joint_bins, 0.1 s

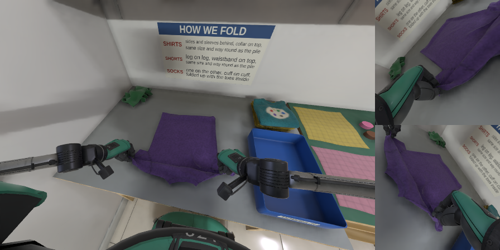R joints 77 61 -105 143 25 -62 67, 321 -83 62, -2 -2 -100, 86 51 -2, 0, tips 12 50 121, 21 46 124, 4 52 126, -12 47 122, -28 49 109. L joints 54 102 -91 136 26 -25 53, 329 299 33, 3 -1 -100, -94 33 -3, 0, tips 16 -43 125, 17 -56 126, 2 -47 125, -13 -47 122, -27 -49 110. Torso joints 259. Base. Head 9 43. Camera 128 12 528, 64 11 -76, 15 -99 -2

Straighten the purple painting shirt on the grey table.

124 125 127 125 123 128 130 0 128 128 128 128 128 128 128 128 128 128 128 128 128 128 128 127 128 129 128 130 127 126 0 128 128 128 128 128 128 128 128 128 128 128 128 128 128 128 128 128 128 128 128 128
